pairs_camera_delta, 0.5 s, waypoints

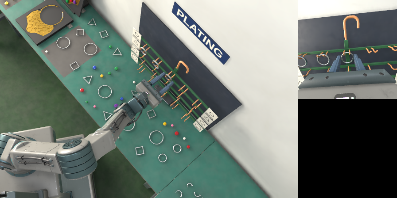R 72 -79 1272, 75 -61 26, 66 73 -16, 40. Base. Camera 1485, 9 -30 -95

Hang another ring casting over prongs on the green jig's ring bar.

position x=-11 y=+11 z=-3 rotation rx=-0.4 ry=-0.4 rz=+0.1 grip=+13 | base forward=+0 left=+0 turn_left=+0.0
